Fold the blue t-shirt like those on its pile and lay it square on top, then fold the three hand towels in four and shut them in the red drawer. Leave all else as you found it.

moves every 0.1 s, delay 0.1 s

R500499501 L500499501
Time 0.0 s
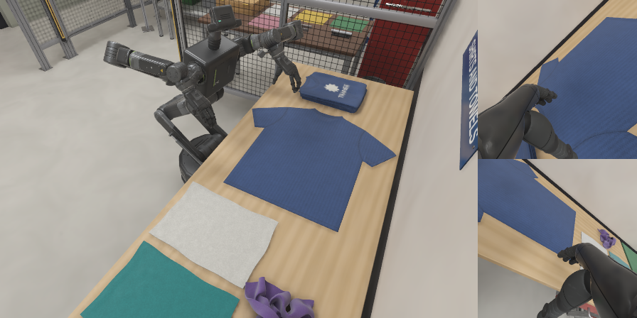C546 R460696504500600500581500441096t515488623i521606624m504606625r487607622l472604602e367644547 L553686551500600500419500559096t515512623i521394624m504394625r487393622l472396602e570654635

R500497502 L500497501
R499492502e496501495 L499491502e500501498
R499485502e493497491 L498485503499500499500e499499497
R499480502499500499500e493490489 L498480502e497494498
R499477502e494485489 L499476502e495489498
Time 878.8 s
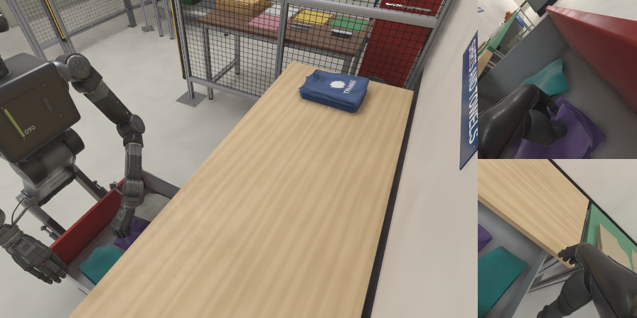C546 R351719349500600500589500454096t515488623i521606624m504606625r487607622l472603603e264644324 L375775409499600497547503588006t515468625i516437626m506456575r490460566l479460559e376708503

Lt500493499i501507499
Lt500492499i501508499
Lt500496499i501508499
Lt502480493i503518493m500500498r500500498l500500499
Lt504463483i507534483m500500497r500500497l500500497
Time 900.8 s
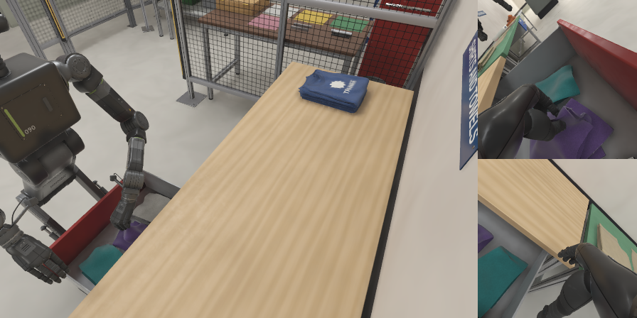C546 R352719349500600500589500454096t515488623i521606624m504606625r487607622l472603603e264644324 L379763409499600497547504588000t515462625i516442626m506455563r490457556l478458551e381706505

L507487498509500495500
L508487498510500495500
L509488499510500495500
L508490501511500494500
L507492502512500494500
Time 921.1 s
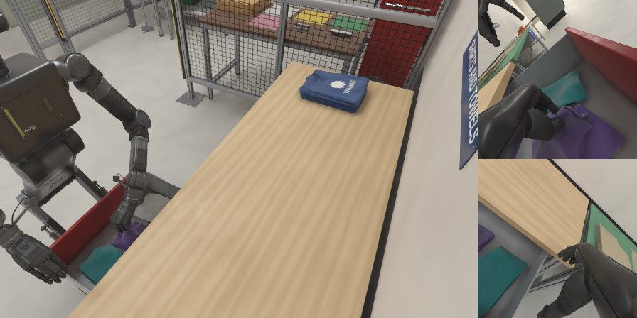C546 R352719349500600500589500454096t515488623i521606624m504606625r487607622l472603603e264644324 L380761405494599489547513587000t515460624i516440626m506455563r490457556l478458551e384704506

L506491502512500494500
L506492503512500494500
L507494505512500493500
L508494506512500493500
L508494506513501493500
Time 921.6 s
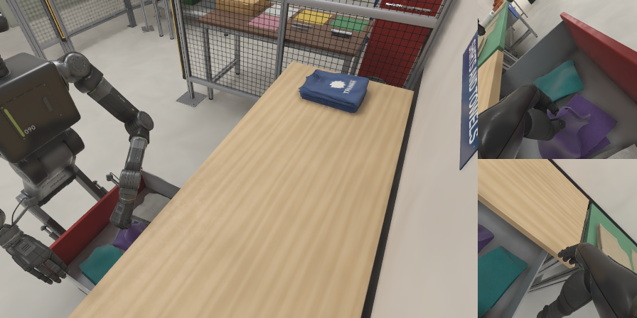C546 R352719349500600500589500454096t515488623i521606624m504606625r487607622l472603603e264644324 L383757408506599511546488588000t515460624i516441626m506455563r490457556l478458551e389701499

L507495507513501493500
L507496508513500493500
L507497507513500493500
L505499506513500494500
L502501506509500496500
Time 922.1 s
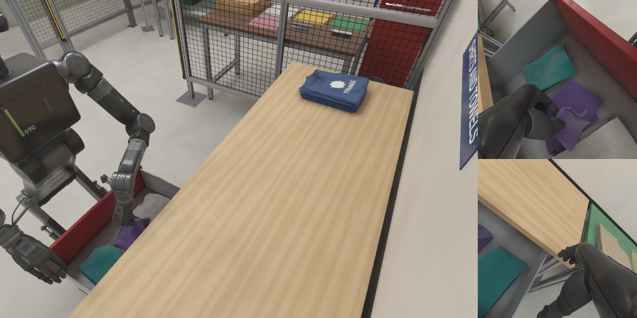C546 R352719349500600500589500454096t515488623i521606624m504606625r487607622l472603603e264644324 L388755412518593533544462582000t515461625i516442626m506455563r490457556l478458551e392698491

L499505507505500498500
L496510508
L494512507
L494512505499500500500
L495510502498500501500
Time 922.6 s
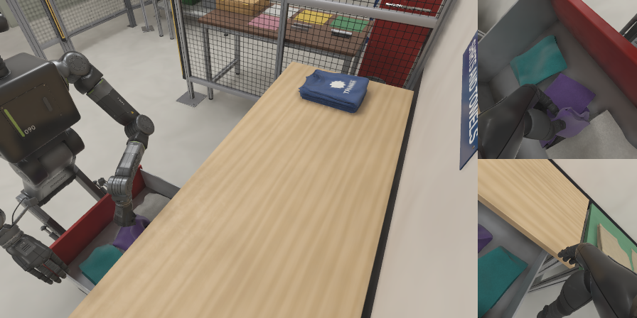C546 R352719349500600500589500454096t515488623i521606624m504606625r487607622l472603603e264644324 L387758415521588541542453578000t515461625i516442626m506455563r490457556l478458551e391699490

L495509500497500501500
L494509499497500501500
L493509497497500501500
L494508495497500501500
L493507494497500501500
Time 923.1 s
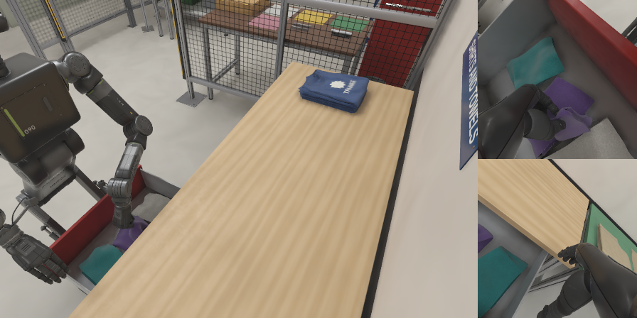C546 R352719349500600500589500454096t515488623i521606624m504606625r487607622l472603603e264644324 L383764415520591537543458580000t515461625i516442626m506455563r490457556l478458551e389701492

L493506493498500502500
L493506492498500502500
L494505492498500501500
L497502495
L499500498499500500500
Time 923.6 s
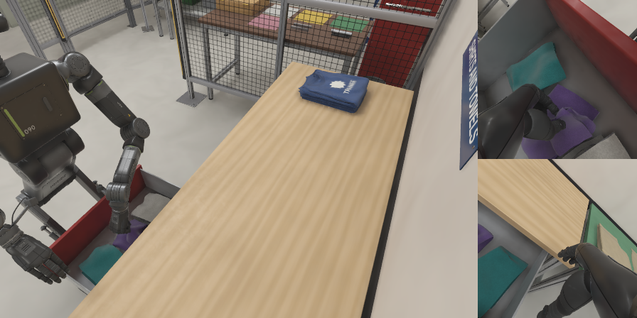C546 R352719349500600500589500454096t515488623i521606624m504606625r487607622l472603603e264644324 L379767411517593534544462582000t515461625i516442626m506455563r490457556l478458551e386702489

hold
hold
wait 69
L499499501
L497500501499500501500
L495500502
